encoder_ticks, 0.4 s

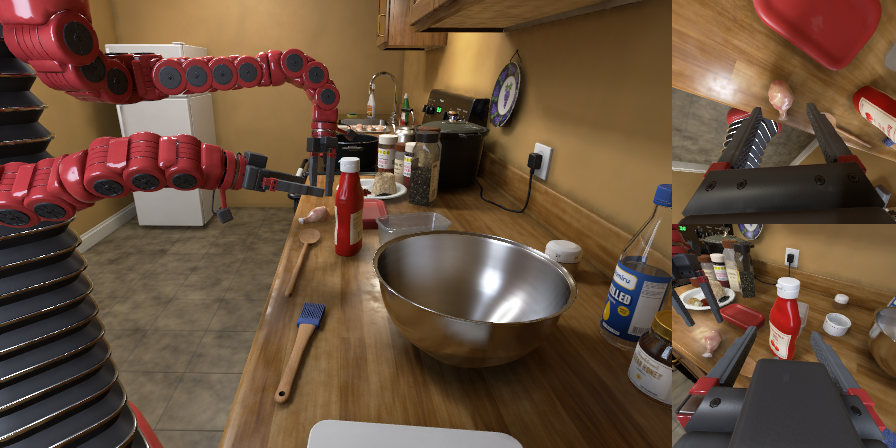R joints -23 13 -24 16 2 -16 -40, 486 474 159, 28 92 -29, 96 -29 0, 80. L joints 115 31 -29 1 16 -34 -156, 324 654 77, 13 -20 -97, 98 -15 16, 66. Torso joints 739. Camera 1067 -11 374, -67 65 -37, 70 72 0
1786,2195,1772,2235,2075,1864,1592,80,3361,2405,1722,2058,2230,1664,278,66,739

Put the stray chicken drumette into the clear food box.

1787,2195,1773,2234,2075,1864,1592,80,3337,2395,1735,2040,2204,1691,260,59,739
